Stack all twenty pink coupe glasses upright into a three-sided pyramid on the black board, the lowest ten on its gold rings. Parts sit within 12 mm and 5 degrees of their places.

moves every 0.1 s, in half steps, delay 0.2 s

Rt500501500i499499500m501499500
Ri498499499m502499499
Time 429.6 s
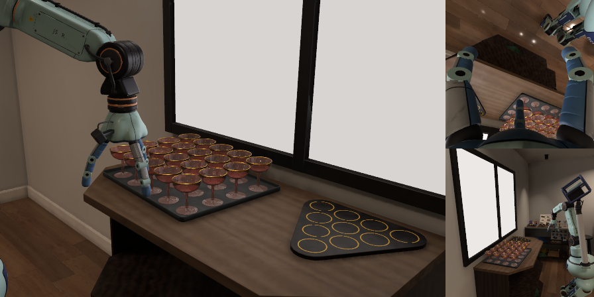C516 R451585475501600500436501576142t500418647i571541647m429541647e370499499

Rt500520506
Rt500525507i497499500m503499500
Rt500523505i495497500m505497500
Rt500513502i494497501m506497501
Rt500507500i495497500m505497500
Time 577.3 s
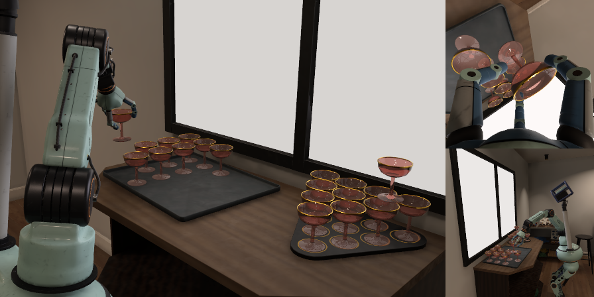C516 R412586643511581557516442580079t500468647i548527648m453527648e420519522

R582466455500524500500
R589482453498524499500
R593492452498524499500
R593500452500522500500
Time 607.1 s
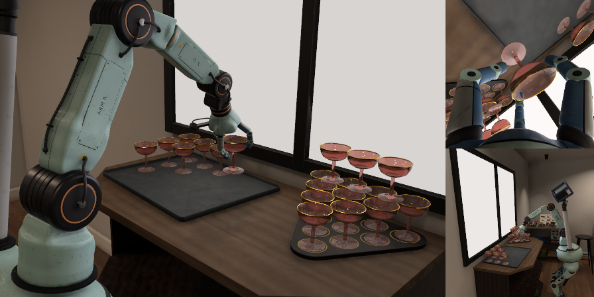C516 R514596577522586546538449577079t500468647i548528648m452527648e450504488

R576484426498510499500
R577484429498508499500
R577486429500508500500
R581486432500510500500
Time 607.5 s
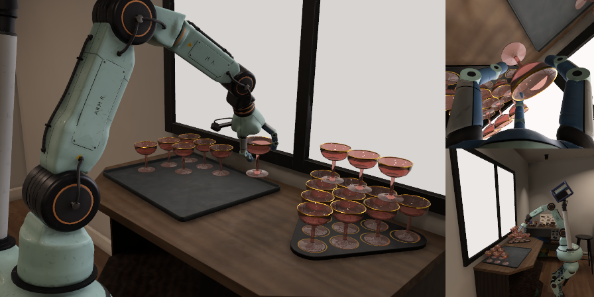C516 R531592560526586544543449574079t500468647i548528648m452527648e453504484

R583488437498510499500
R586492440499510498500
R589494447501510498500
R588498455500508500500
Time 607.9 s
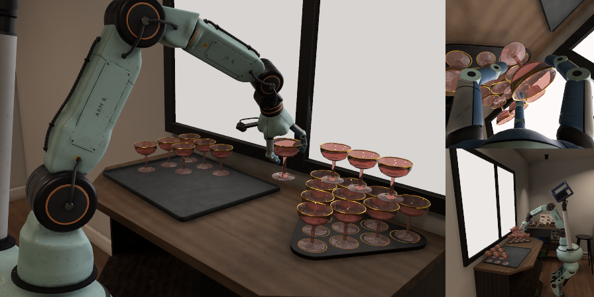C516 R552589544529586542549449571079t500468647i548528648m452527648e460506482

R580502469500506500500
R567504484501506498500
R549504498
R530504505
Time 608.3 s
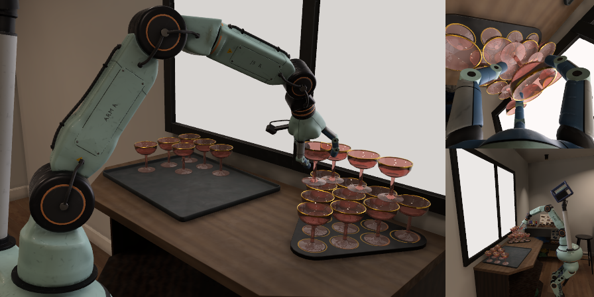C516 R568589537530586541552450569079t500468647i548528648m452527648e471513483

R515504505
R507502504
hold
hold
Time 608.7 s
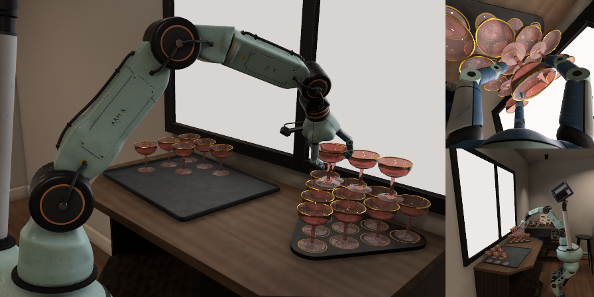C516 R574591537531586540553449568079t500468647i548528648m452527648e475516484

hold
R502502501
R503508503
R506516508
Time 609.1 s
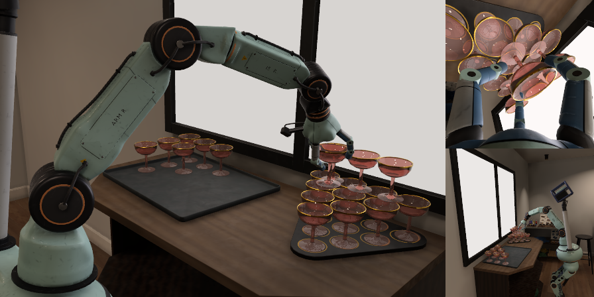C516 R574591538531586540553449568079t500468647i548528648m452527648e475516484

R505522510
R506522508
R505518506
R503512503
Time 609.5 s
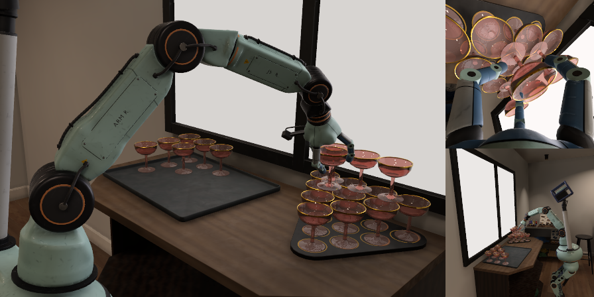C516 R575595539531586540553449568079t500468647i548528648m452527648e477518485

R499506502
hold
hold
hold
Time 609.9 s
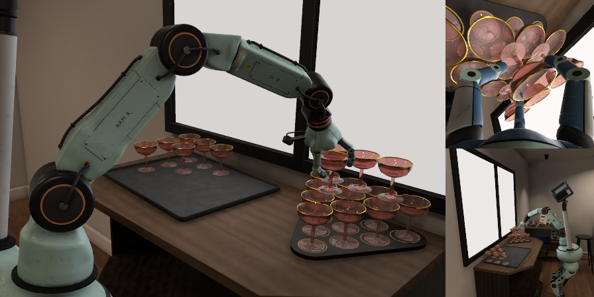C516 R576597540531586540552449568079t500468647i548528648m452527648e478518485

Ri506504500m494504500
hold
Ri506504499m494504499
R500502500i506503499m494503499
Ri506503499m494503499
hold
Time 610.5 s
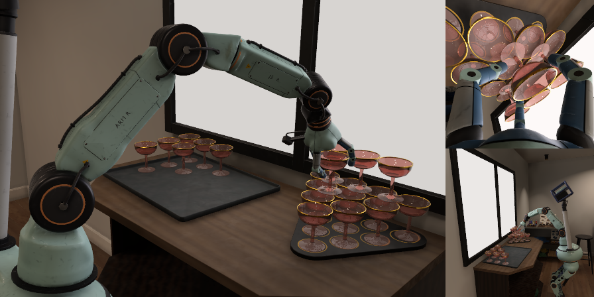C516 R575597540531586540552449568088t500468647i553531648m447531648e478518485

Rm498502500
hold
hold
R493494489
R483486478
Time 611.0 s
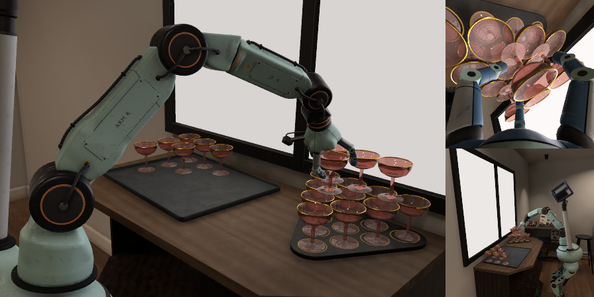C516 R576597540531586540552449568095t500468647i558534647m442534647e478519485

R474464467
R468448466
R460446488500498500500
R455456518502494499500
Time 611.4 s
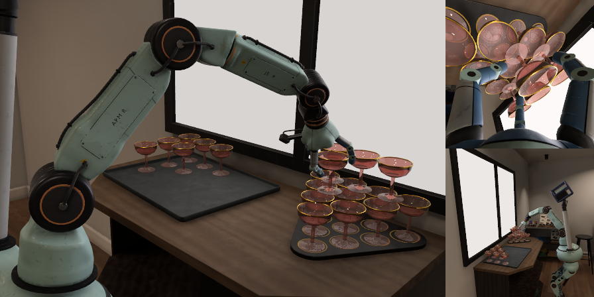C516 R571591535532586541552449568095t500468647i558534647m442534647e471512482

R446470549505490497500
R438486567506488495500
R437500579506488495500
R442508585505486497500
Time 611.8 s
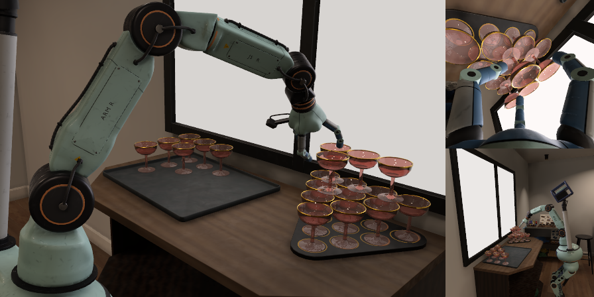C516 R560583541531584544548446569095t500468647i558534647m442534647e462507481

R447518587505486497500
R447524587507486498500
R448524585506486500500
R449526587504486499500
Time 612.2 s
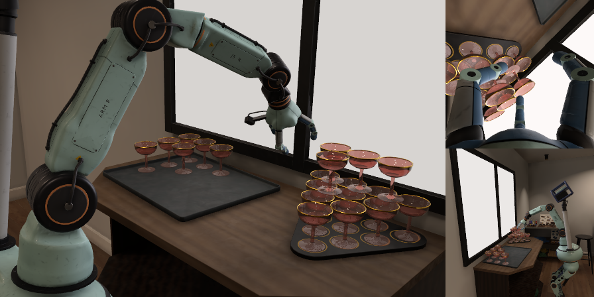C516 R548586560529582550539442571095t500468647i558534647m442534647e459507486

R451526588505486497500
R449524587505486497500
R447522587507486498500
R450520585507486498500
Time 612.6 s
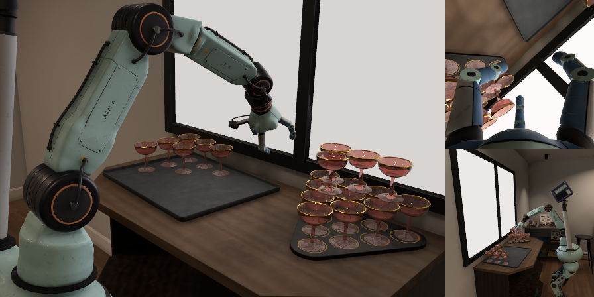C516 R535592581524579556530439573095t500468647i558534647m442534647e459510493

R449520587506486500500
R449520589506486500500
R449520587507488498500
R449520587507488498500
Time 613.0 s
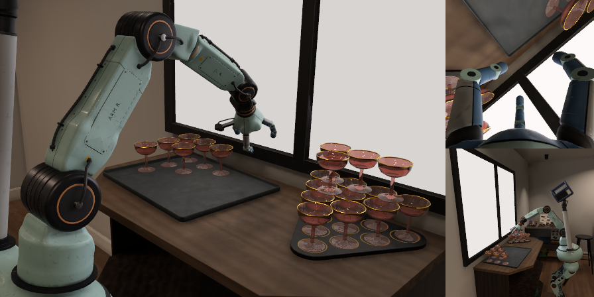C516 R525596598519577561523436573095t500468647i558534647m442534647e460514501

R451522588506488500500
R454522586506486500500
R453526588507486498500
R453528588507488498500
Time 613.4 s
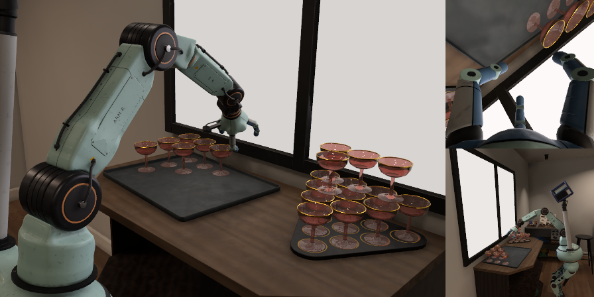C516 R514601618514574566515433573095t500468647i558534647m442534647e460522512

R461532584506490500500
R470534574506490500500
R482532555
R492524535504496499500
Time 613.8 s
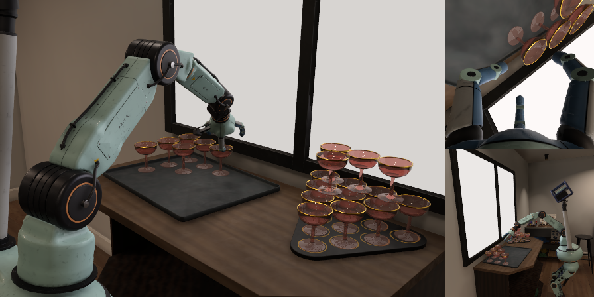C516 R504607637509571569509430571095t500468647i558534647m442534647e460533523

R497514516
R501506504
hold
hold
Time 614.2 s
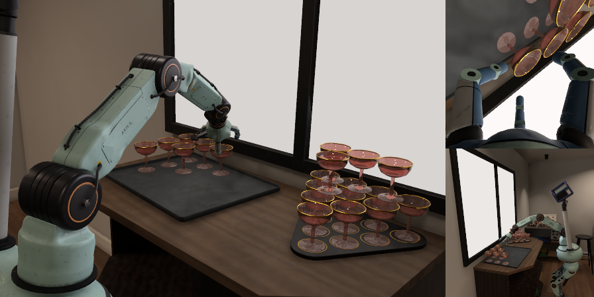C516 R502612643507570571506428570095t500468647i558534647m442534647e460537527

R500510506
R500522513
R502536521
R503546526
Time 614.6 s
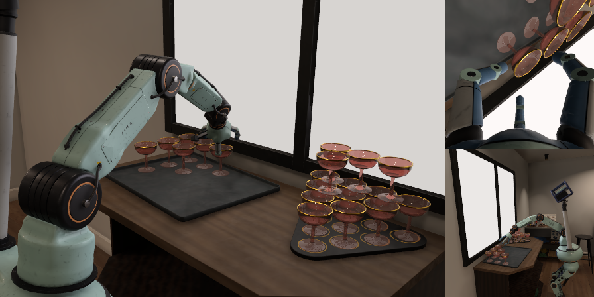C516 R502613644507570571506428570095t500468647i558534647m442534647e461539528

R503548532
R503542532
R500530527
R500518521
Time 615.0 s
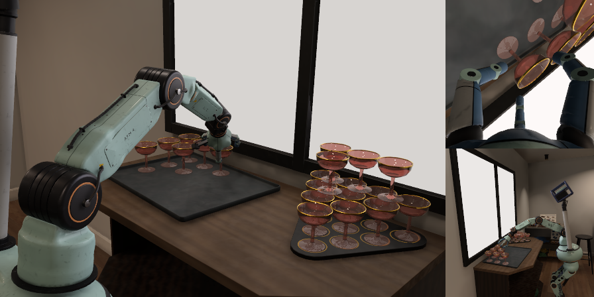C516 R503623650507570571506429570095t500468647i558534647m442534647e462550534

R500510513
R502506507
hold
hold
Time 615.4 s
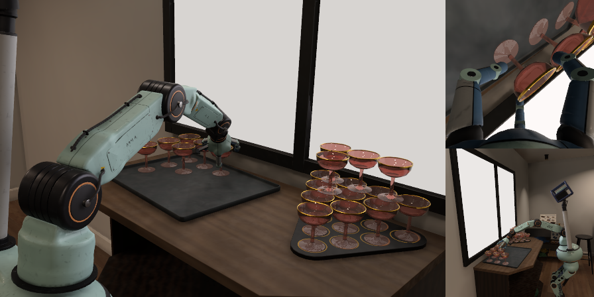C516 R503627654507570571506428570095t500468647i558534647m442534647e462555536

hold
Ri494496501m506496501
hold
Ri494496501m506496501
Ri494497501m505497501
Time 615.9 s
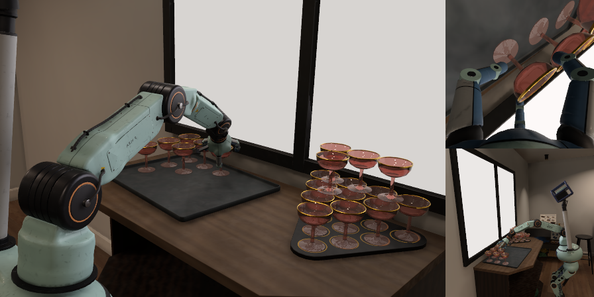C516 R503627654507570571506428569092t500468647i556533647m444533648e462555536

Ri495497500m504497500
hold
Ri497498500m502499500
Ri497498500m502499500
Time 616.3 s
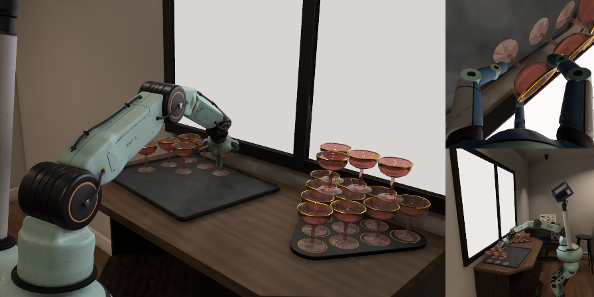C516 R503627654507570571506428569082t500468647i549528648m451528648e462555536

Ri497498500m502499500
Ri497498500
Ri496499500
Rm503500500
R500500500
R500494500i496499500
R500484500
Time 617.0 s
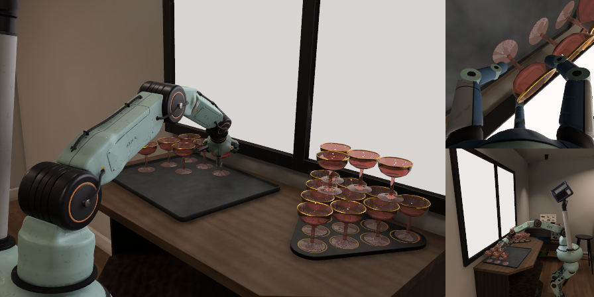C516 R503627654507570571506428570080t500468647i548527648m452528648e462555536

R501468496
R501456488
R509446469
R517446451
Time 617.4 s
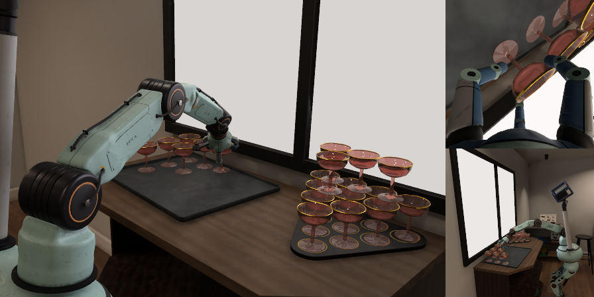C516 R504619652507570571506428569079t500468647i547527648m451528648e462551534

R525452430
R531460415
R534468406
R536474400
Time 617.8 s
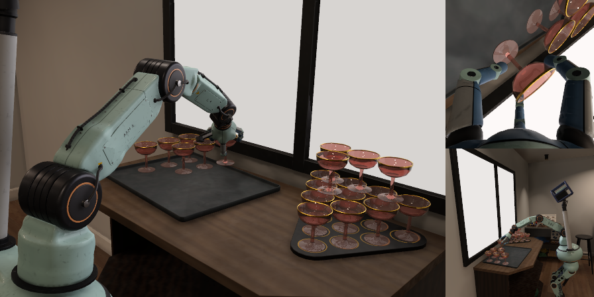C516 R509610639507569572506428569079t500468647i547527648m451528648e463536524

R536478398498500501500
R537480396
R537482396
R538482399
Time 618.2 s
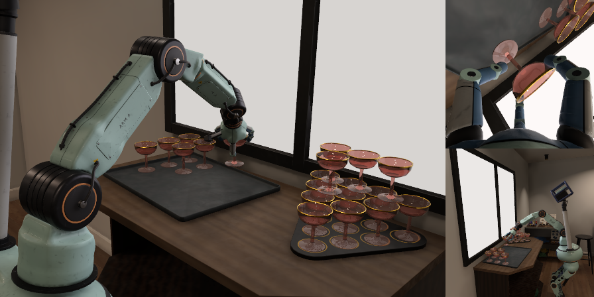C516 R517605614507570571507428570079t500468647i547527648m451528648e464523511

R540480401
R542478400
R542478400
R542478400
